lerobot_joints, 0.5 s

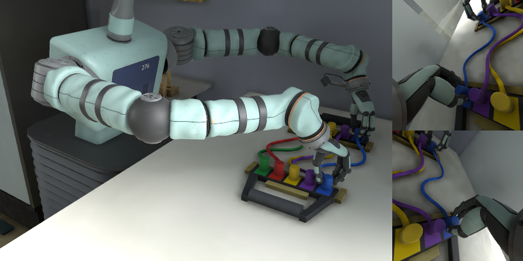R joints 101 31 -72 60 98 -62 29, 696 16 43, 0 0 -100, 76 64 0, 19, tips 12 21 105, 20 53 105, 5 52 106. L joints 87 67 -67 66 125 -63 -10, 691 307 42, 0 0 -100, -77 64 0, 19, tips 12 -21 104, 20 -53 105, 6 -54 105. Torso joints 135. Base. Camera 869 -767 516, -51 75 -43, 83 56 0
{"right_j1.pos": 101.2, "right_j2.pos": 31.1, "right_j3.pos": -72.4, "right_j4.pos": 60.0, "right_j5.pos": 98.0, "right_j6.pos": -62.2, "right_j7.pos": 29.1, "right_grip.pos": 24, "right_thumb_x.pos": 12.4, "right_thumb_y.pos": 20.7, "right_thumb_z.pos": 104.8, "right_index_x.pos": 20.1, "right_index_y.pos": 52.9, "right_index_z.pos": 105.3, "right_middle_x.pos": 4.9, "right_middle_y.pos": 52.4, "right_middle_z.pos": 105.7, "left_j1.pos": 87.3, "left_j2.pos": 67.5, "left_j3.pos": -67.5, "left_j4.pos": 66.2, "left_j5.pos": 124.7, "left_j6.pos": -62.7, "left_j7.pos": -9.9, "left_grip.pos": 24, "left_thumb_x.pos": 12.3, "left_thumb_y.pos": -21.5, "left_thumb_z.pos": 104.5, "left_index_x.pos": 20.1, "left_index_y.pos": -52.8, "left_index_z.pos": 105.4, "left_middle_x.pos": 5.8, "left_middle_y.pos": -54.0, "left_middle_z.pos": 105.5, "t1.pos": 135.3, "forward.pos": 0.0, "left.pos": 0.0, "turn_left.pos": 0.0}

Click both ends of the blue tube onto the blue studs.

{"right_j1.pos": 107.4, "right_j2.pos": 32.9, "right_j3.pos": -70.5, "right_j4.pos": 59.9, "right_j5.pos": 104.6, "right_j6.pos": -69.7, "right_j7.pos": 30.8, "right_grip.pos": 65, "right_thumb_x.pos": 12.3, "right_thumb_y.pos": 5.9, "right_thumb_z.pos": 104.7, "right_index_x.pos": 20.1, "right_index_y.pos": 71.8, "right_index_z.pos": 105.2, "right_middle_x.pos": 5.0, "right_middle_y.pos": 71.8, "right_middle_z.pos": 105.5, "left_j1.pos": 95.3, "left_j2.pos": 69.8, "left_j3.pos": -68.6, "left_j4.pos": 65.8, "left_j5.pos": 129.3, "left_j6.pos": -71.0, "left_j7.pos": -5.4, "left_grip.pos": 65, "left_thumb_x.pos": 12.2, "left_thumb_y.pos": -6.1, "left_thumb_z.pos": 104.5, "left_index_x.pos": 20.1, "left_index_y.pos": -71.6, "left_index_z.pos": 105.4, "left_middle_x.pos": 5.8, "left_middle_y.pos": -71.7, "left_middle_z.pos": 105.5, "t1.pos": 135.5, "forward.pos": 0.1, "left.pos": 0.0, "turn_left.pos": 0.0}
